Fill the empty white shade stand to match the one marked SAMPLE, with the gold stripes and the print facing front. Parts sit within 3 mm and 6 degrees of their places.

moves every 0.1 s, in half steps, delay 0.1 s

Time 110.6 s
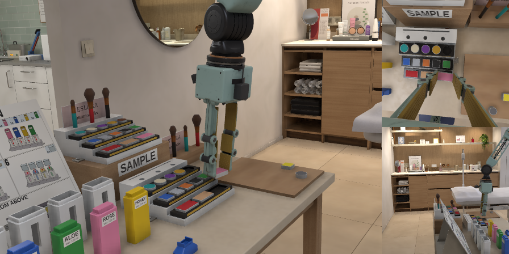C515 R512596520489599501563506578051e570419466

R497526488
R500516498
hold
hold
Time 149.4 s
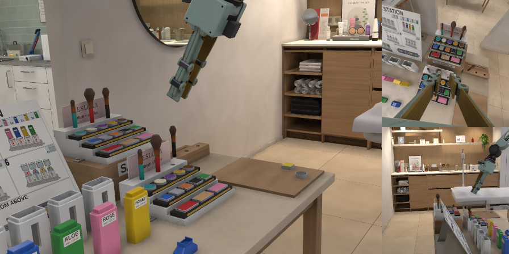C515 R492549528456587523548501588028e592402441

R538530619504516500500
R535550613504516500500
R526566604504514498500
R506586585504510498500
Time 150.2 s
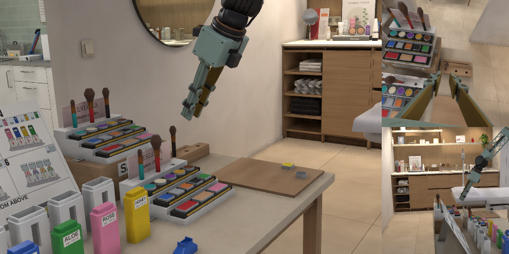C515 R497573567460587528559501580028e580418472

R465576526
R476544515
R487522507
R494506501
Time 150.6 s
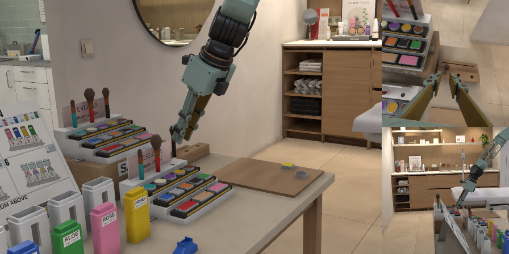C515 R490590572461587529560500580028e570429483

hold
hold
hold
R498504502
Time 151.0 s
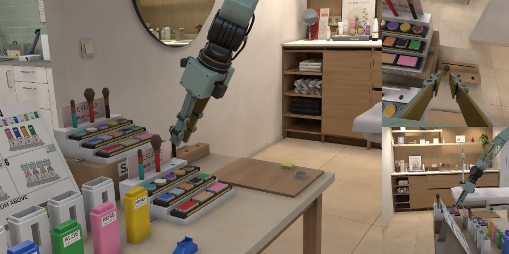C515 R489591573460587530560500580028e569429483

R489524507
R482542514
R482542514
R489522509502498502472
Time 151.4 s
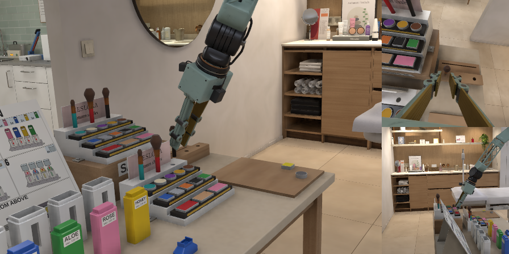C515 R488595574461587530560500580028e567432486

R494506503
hold
hold
hold
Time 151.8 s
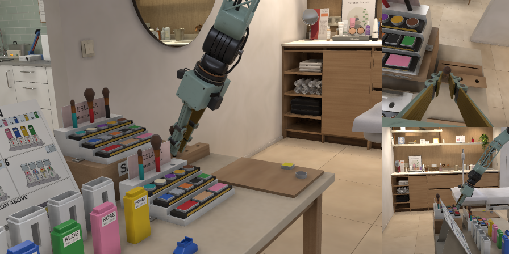C515 R486598575460587530559500581016e565435488

hold
R500496500
R500480500
R500456498
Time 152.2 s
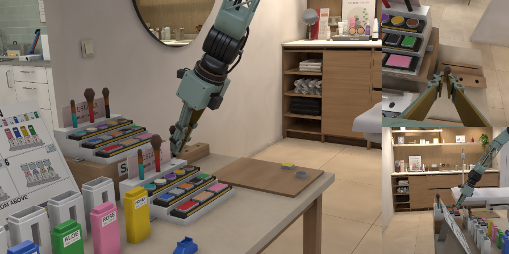C515 R486598575460586530559500581010e565435488

R501422492500498500500
R500398482498494498500
R503388460498490498500
R503396440498486498500
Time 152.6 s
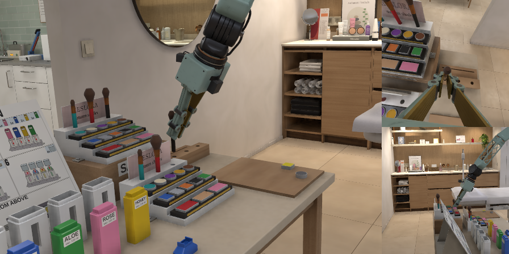C515 R486584573459586530558500582010e570427481

R501408422500482500500
R500416411498480500500
R502426402496480500500
R502438396496480500500
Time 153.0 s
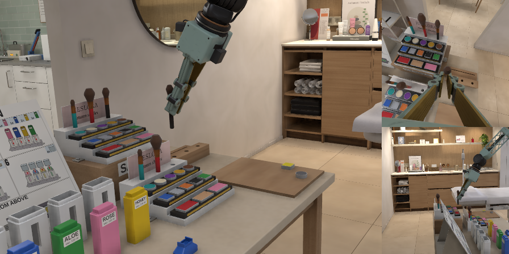C515 R486564559456586526549499587010e579415465

R500474395496482500500
R499514403496484500500
R499568437
R499602474
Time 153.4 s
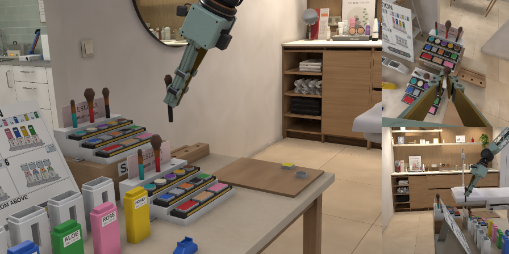C515 R487557539454586521539498592010e585408452

R498610498
R502588500
R504554498
R502536498
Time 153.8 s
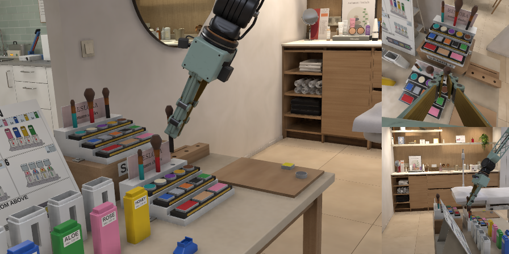C515 R487576535453587518537500593010e577414461

R502518498
hold
R500500500
hold
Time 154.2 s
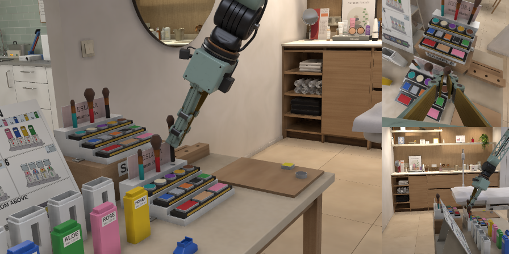C515 R487581535454587518537500593010e575416464

hold
R500504500
R500508500502500502500
R500512500
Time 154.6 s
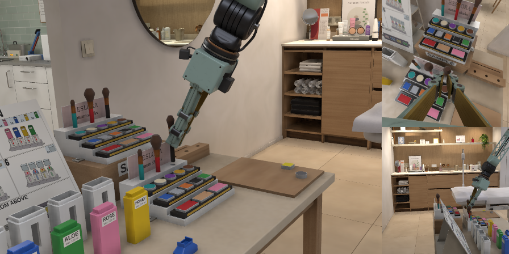C515 R487582535454587518537500593010e575416464

R500512500
R500512500
R500514500
R500512498
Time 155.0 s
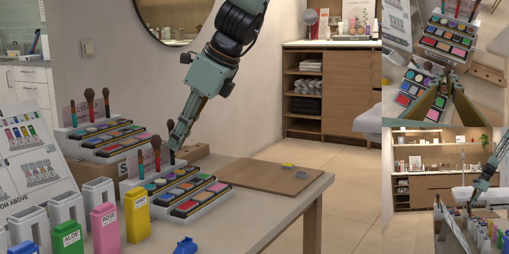C515 R487584535453586519537500593010e574417465

R500512498
R500512500
R500514500
R500514500
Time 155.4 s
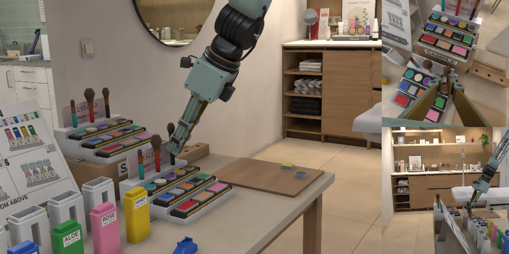C515 R487587535453586519537500593010e572418466

R502510500
R502510500
R500512500
R500514500
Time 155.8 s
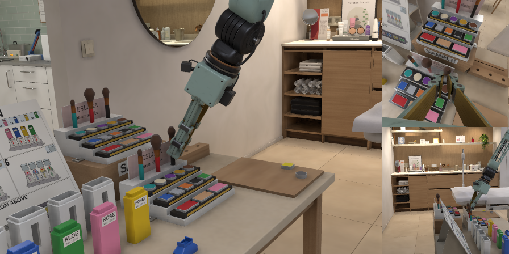C515 R487589535453586519537500593010e571419468

R500512500
R500512500
R500510500
R500508500
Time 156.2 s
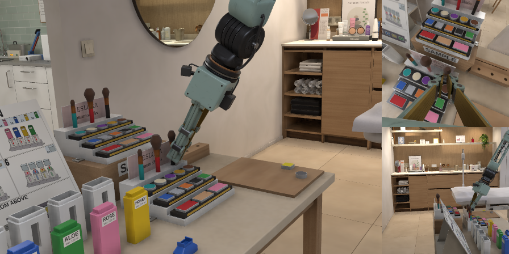C515 R487592535453586519537500593010e570421469

hold
hold
R500500500500500500513
hold
hold
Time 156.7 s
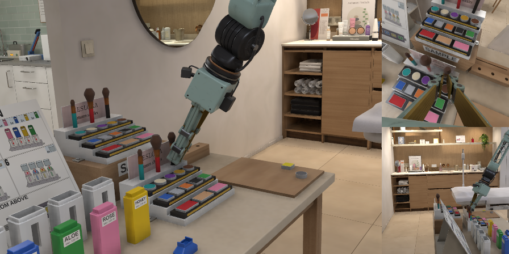C515 R487592535453586519537500593010e570421470

hold
hold
hold
R502494498
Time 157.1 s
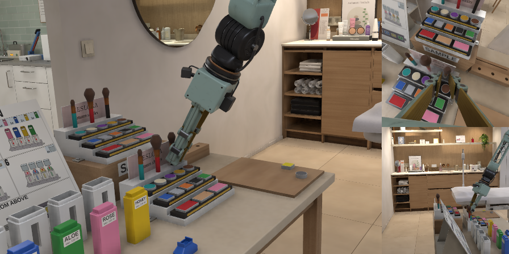C515 R487592535453586519537500593024e570421470

R509482495
R521462492
R534438486
R543418481500498500536
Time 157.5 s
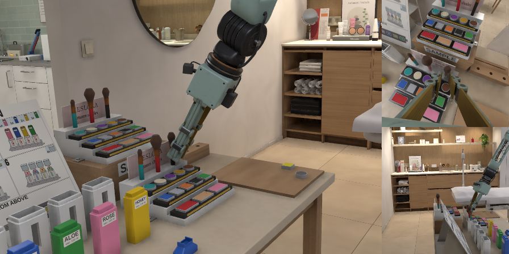C515 R489589534453586519537500593024e572419467

R543408475
R534412470498500498500
R518420454
R503432440
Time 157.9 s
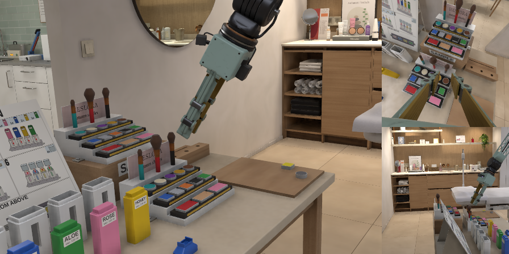C515 R497571530452586520537499593047e586408454

R502448446
R505466460
R504484482
hold
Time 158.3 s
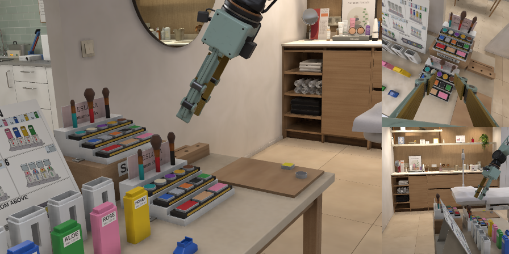C515 R498559519453586520537499593060e593402441

hold
hold
R500500498
hold
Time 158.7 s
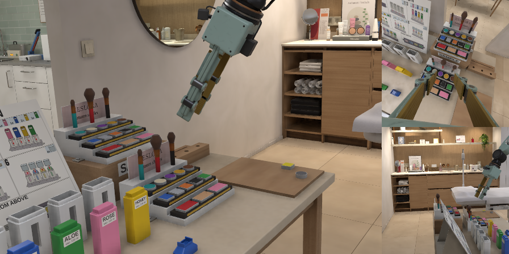C515 R498559519453586519537499593060e594402440

hold
hold
hold
hold
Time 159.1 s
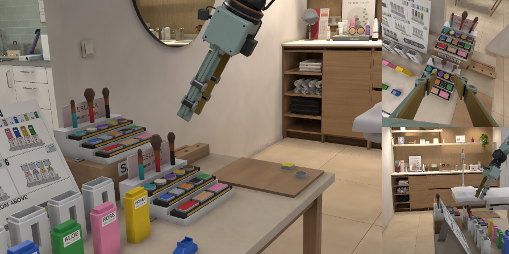C515 R498559519453586519537500593060e594402440

hold
hold
hold
hold
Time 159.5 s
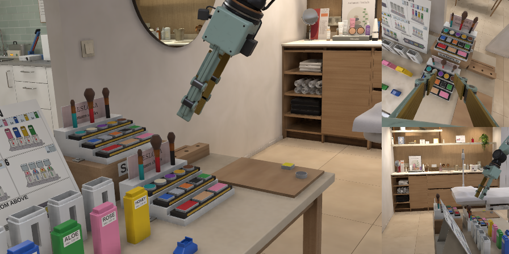C515 R498559519453586519537500593060e594402440

done
